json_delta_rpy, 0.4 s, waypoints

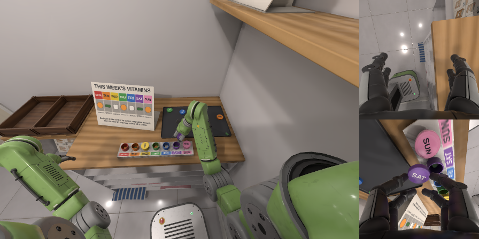R 499 -82 97, 20 30 -93, -84 54 -1, 42, tips 19 -29 146, 18 29 146, -18 13 143, -18 -14 143. L 383 503 113, 8 27 -96, 96 -29 0, 126, tips 18 74 147, 18 -74 147, -18 -74 147, -18 74 147. Base. Camera 109 -14 696, 64 -12 -76, -19 -98 0

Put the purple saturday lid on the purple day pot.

{"right": {"position": {"x": -31.1, "y": 33.1, "z": -11.8}, "rotation": {"roll": 0.3, "pitch": 0.7, "yaw": 8.4}, "grip": 0.22, "thumb": {"thumb_x": 0.0, "thumb_y": 6.0, "thumb_z": -1.0}, "index": {"index_x": 0.0, "index_y": -10.0, "index_z": -2.0}, "middle": {"middle_x": 0.0, "middle_y": 6.7, "middle_z": 1.9}, "ring": {"ring_x": 0.0, "ring_y": -6.7, "ring_z": 2.1}}, "left": {"position": {"x": 0.8, "y": -0.2, "z": -0.2}, "rotation": {"roll": -0.1, "pitch": -0.2, "yaw": -0.5}}, "base": {"forward": -0.1, "left": 0.0, "turn_left": 0.0}}
